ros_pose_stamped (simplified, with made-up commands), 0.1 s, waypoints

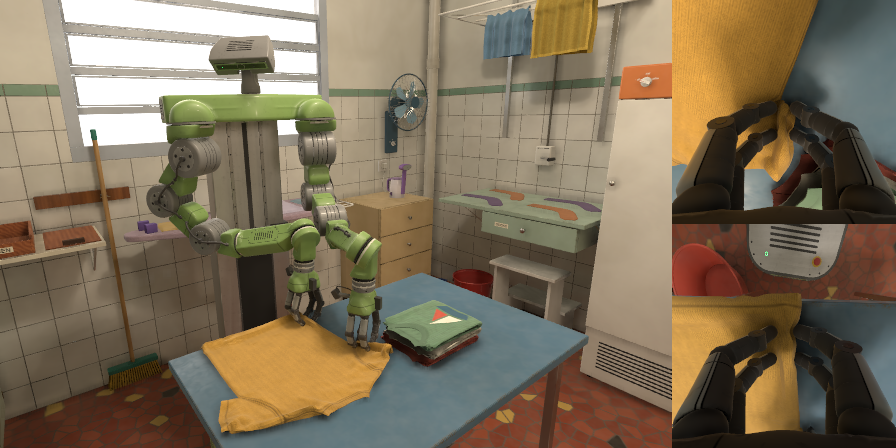R 323 15 16, 1 -5 -100, -17 98 -5, 16, tips 18 -14 147, 18 18 147, -18 19 147, -18 -17 147. L 527 90 15, 2 -3 -100, -54 84 -3, 14, tips 19 14 146, 18 -16 146, -18 -15 146, -18 15 146. Base. Camera 1343 -435 599, -84 47 -26, 49 87 -2
right_pose: {position: {x: 0.3226, y: 0.0147, z: 0.0158}, orientation: {x: -0.084, y: 0.996, z: -0.025, w: 0.001}}
right_gripper: {position: 0.0163}
right_thumb: {thumb_x: 0.0184, thumb_y: -0.0142, thumb_z: 0.1467}
right_index: {index_x: 0.0184, index_y: 0.0181, index_z: 0.1467}
right_middle: {middle_x: -0.0184, middle_y: 0.0193, middle_z: 0.1465}
right_ring: {ring_x: -0.0184, ring_y: -0.0172, ring_z: 0.1470}
left_pose: {position: {x: 0.5266, y: 0.0904, z: 0.0151}, orientation: {x: -0.279, y: 0.960, z: -0.015, w: 0.006}}
left_gripper: {position: 0.0135}
left_thumb: {thumb_x: 0.0187, thumb_y: 0.0137, thumb_z: 0.1463}
left_index: {index_x: 0.0184, index_y: -0.0158, index_z: 0.1459}
left_middle: {middle_x: -0.0184, middle_y: -0.0152, middle_z: 0.1460}
left_ring: {ring_x: -0.0184, ring_y: 0.0150, ring_z: 0.1461}
base: {forward: 0.0000, left: 0.0000, turn_left: 0.000}

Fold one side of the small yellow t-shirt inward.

right_pose: {position: {x: 0.3220, y: 0.0143, z: 0.0144}, orientation: {x: -0.081, y: 0.997, z: -0.020, w: 0.003}}
right_gripper: {position: 0.0076}
right_thumb: {thumb_x: 0.0184, thumb_y: -0.0092, thumb_z: 0.1467}
right_index: {index_x: 0.0184, index_y: 0.0131, index_z: 0.1467}
right_middle: {middle_x: -0.0184, middle_y: 0.0143, middle_z: 0.1465}
right_ring: {ring_x: -0.0184, ring_y: -0.0112, ring_z: 0.1470}
left_pose: {position: {x: 0.5260, y: 0.0907, z: 0.0148}, orientation: {x: -0.279, y: 0.960, z: -0.014, w: 0.005}}
left_gripper: {position: 0.0071}
left_thumb: {thumb_x: 0.0187, thumb_y: 0.0097, thumb_z: 0.1473}
left_index: {index_x: 0.0184, index_y: -0.0128, index_z: 0.1470}
left_middle: {middle_x: -0.0184, middle_y: -0.0121, middle_z: 0.1470}
left_ring: {ring_x: -0.0184, ring_y: 0.0110, ring_z: 0.1471}
base: {forward: 0.0000, left: -0.0001, turn_left: 0.000}
